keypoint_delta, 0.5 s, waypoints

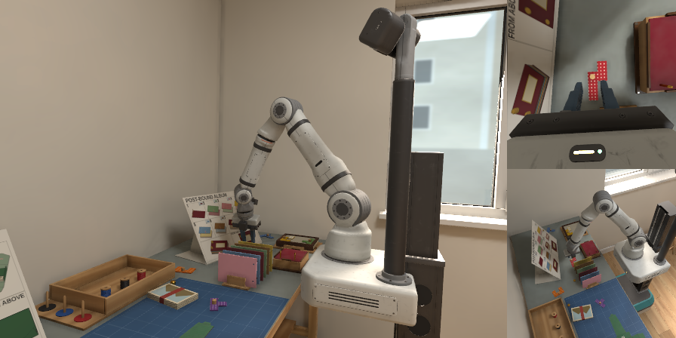R -11 384 1381, 12 94 32, 93 1 -38, 31. Camera 1277, 0 6 100, 100 -3 0

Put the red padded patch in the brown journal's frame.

R508570516500500501500500501
